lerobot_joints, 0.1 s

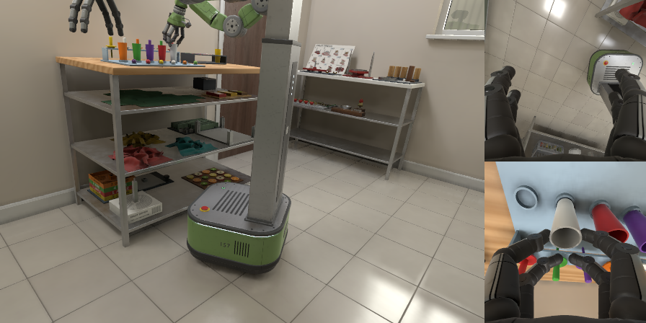R joints 2 -22 60 86 127 133 51, 506 -227 967, 33 -8 -94, 24 97 0, 34, tips 18 -24 146, 18 26 146, -18 12 143, -18 -11 143. L joints 51 -22 90 47 113 156 153, 333 505 987, 0 0 -100, 0 -100 0, 126, tips 18 74 147, 18 -74 147, -18 -74 147, -18 74 147. Torso joints 738. Base. Camera -342 1299 962, 25 -91 -34, -95 -29 7
{"right_j1.pos": 1.7, "right_j2.pos": -21.8, "right_j3.pos": 60.3, "right_j4.pos": 86.5, "right_j5.pos": 126.6, "right_j6.pos": 133.2, "right_j7.pos": 51.2, "right_grip.pos": 27, "right_thumb_x.pos": 18.4, "right_thumb_y.pos": -23.8, "right_thumb_z.pos": 146.4, "right_index_x.pos": 18.4, "right_index_y.pos": 25.7, "right_index_z.pos": 146.1, "right_middle_x.pos": -18.4, "right_middle_y.pos": 12.0, "right_middle_z.pos": 142.7, "right_ring_x.pos": -18.4, "right_ring_y.pos": -11.2, "right_ring_z.pos": 142.9, "left_j1.pos": 50.6, "left_j2.pos": -22.1, "left_j3.pos": 90.3, "left_j4.pos": 47.5, "left_j5.pos": 113.2, "left_j6.pos": 155.8, "left_j7.pos": 152.5, "left_grip.pos": 100, "left_thumb_x.pos": 18.4, "left_thumb_y.pos": 74.0, "left_thumb_z.pos": 146.6, "left_index_x.pos": 18.4, "left_index_y.pos": -74.1, "left_index_z.pos": 146.5, "left_middle_x.pos": -18.4, "left_middle_y.pos": -74.1, "left_middle_z.pos": 146.5, "left_ring_x.pos": -18.4, "left_ring_y.pos": 74.1, "left_ring_z.pos": 146.5, "t1.pos": 737.9, "forward.pos": 0.0, "left.pos": 0.0, "turn_left.pos": 0.0}

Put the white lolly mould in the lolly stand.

{"right_j1.pos": 4.7, "right_j2.pos": -21.7, "right_j3.pos": 64.2, "right_j4.pos": 84.7, "right_j5.pos": 124.6, "right_j6.pos": 137.2, "right_j7.pos": 46.4, "right_grip.pos": 15, "right_thumb_x.pos": 18.4, "right_thumb_y.pos": -13.2, "right_thumb_z.pos": 143.3, "right_index_x.pos": 18.4, "right_index_y.pos": 12.7, "right_index_z.pos": 142.4, "right_middle_x.pos": -18.4, "right_middle_y.pos": 12.5, "right_middle_z.pos": 142.5, "right_ring_x.pos": -18.4, "right_ring_y.pos": -10.9, "right_ring_z.pos": 142.8, "left_j1.pos": 50.6, "left_j2.pos": -22.2, "left_j3.pos": 90.3, "left_j4.pos": 47.5, "left_j5.pos": 113.2, "left_j6.pos": 155.8, "left_j7.pos": 152.5, "left_grip.pos": 100, "left_thumb_x.pos": 18.4, "left_thumb_y.pos": 74.0, "left_thumb_z.pos": 146.6, "left_index_x.pos": 18.4, "left_index_y.pos": -74.1, "left_index_z.pos": 146.5, "left_middle_x.pos": -18.4, "left_middle_y.pos": -74.1, "left_middle_z.pos": 146.5, "left_ring_x.pos": -18.4, "left_ring_y.pos": 74.1, "left_ring_z.pos": 146.5, "t1.pos": 737.9, "forward.pos": -0.2, "left.pos": 0.0, "turn_left.pos": 0.0}
